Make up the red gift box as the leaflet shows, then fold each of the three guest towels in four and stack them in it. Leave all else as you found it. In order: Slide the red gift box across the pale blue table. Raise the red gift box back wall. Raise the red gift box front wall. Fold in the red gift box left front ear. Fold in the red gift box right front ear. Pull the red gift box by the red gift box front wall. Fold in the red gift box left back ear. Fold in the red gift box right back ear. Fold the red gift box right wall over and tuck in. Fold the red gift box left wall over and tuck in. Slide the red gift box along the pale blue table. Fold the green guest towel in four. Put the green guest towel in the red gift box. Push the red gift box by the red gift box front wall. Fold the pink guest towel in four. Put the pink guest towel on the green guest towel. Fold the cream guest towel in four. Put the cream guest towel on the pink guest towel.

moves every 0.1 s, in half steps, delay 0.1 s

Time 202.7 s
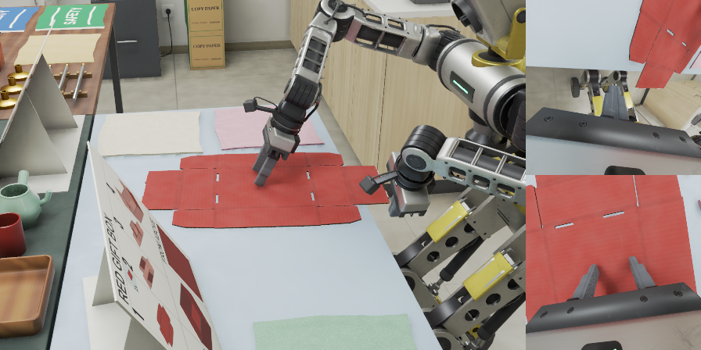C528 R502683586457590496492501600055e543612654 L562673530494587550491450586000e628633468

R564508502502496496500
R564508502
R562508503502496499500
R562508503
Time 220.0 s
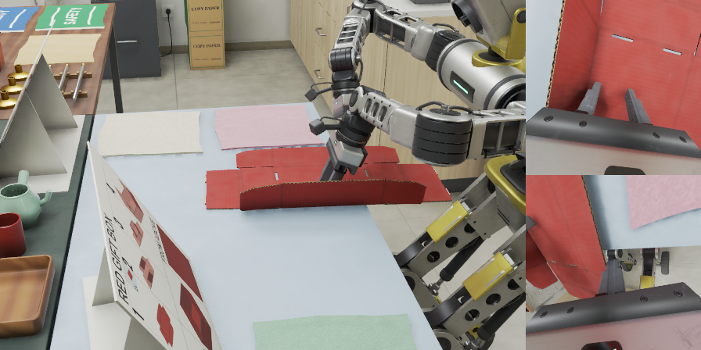C528 R554682620506587451491549587000e574627715 L532683568462592498495500600044e571619500

R495460475
R492464468
R489470462
R488476458
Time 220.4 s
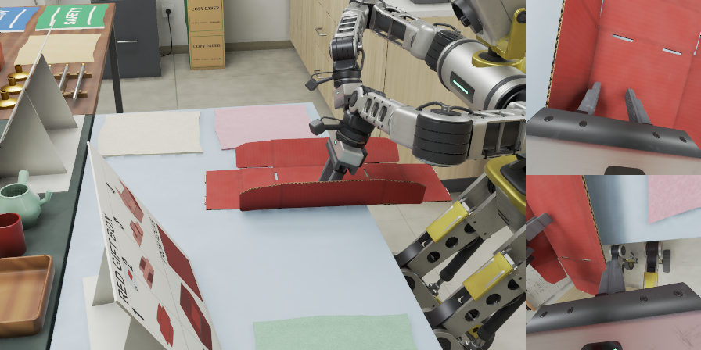C528 R553675615506587451491549587000e569622710 L532683568462592498494500600044e571619500

R487482456 L501514502
R489488455
R489494455
R490502454
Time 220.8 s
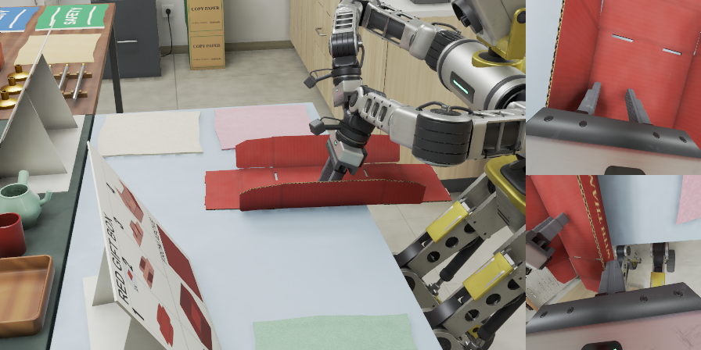C528 R552672606507587451491549587000e561619703 L532683568462592498494500600044e571619500

R491506455
R495512460e474486462
R495518463e475494464
R496522467e477500469
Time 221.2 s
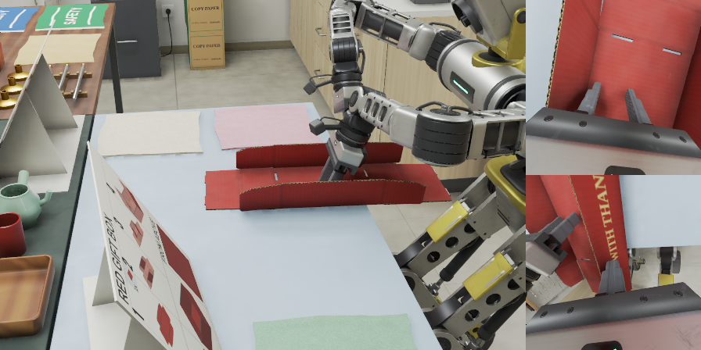C528 R551673597506587451491549587000e555617695 L532683568462592498494500600044e571619500

R498524473
R498522478
R497520484
hold
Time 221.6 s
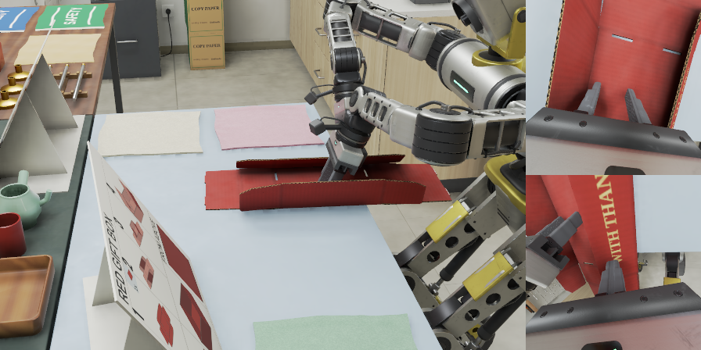C528 R551677593506587451491550586000e552618691 L532683568462592498494500600044e571619500

hold
hold
hold
R498510494
